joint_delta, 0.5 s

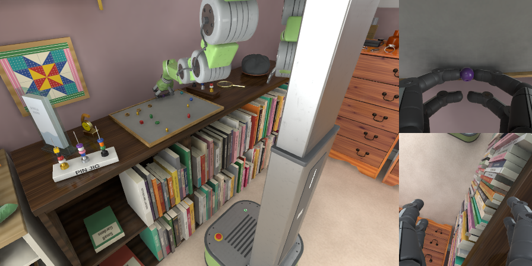R joints 62 -30 81 60 124 143 37, 252 -526 85, 0 0 -100, 91 41 0, 126, tips 18 -74 147, 18 74 147, -18 74 147, -18 -74 147. L joints -20 35 23 26 6 -54 -62, 757 -21 22, 60 -11 -79, 18 98 0, 15, tips 18 17 130, 18 -14 130, -18 -11 129, -18 11 129. Torso joints 774. Base. Camera -303 665 549, 61 -57 -55, -69 -72 -3

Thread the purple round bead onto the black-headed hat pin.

L502498500501501501498485t500498499i500503499m500501500r500499500 B500500500
